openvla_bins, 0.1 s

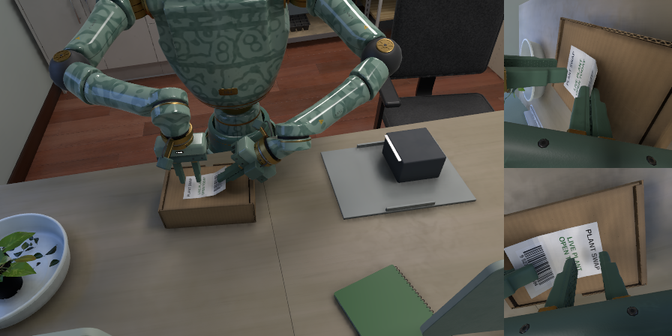R -151 22 916, 8 69 72, -100 8 4, 28. L -70 25 919, -77 46 44, 63 53 57, 0. Base. Camera 1510, -8 -70 -71

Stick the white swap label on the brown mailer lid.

129 132 132 128 128 128 66 128 128 128 128 128 128 0 128 128 128
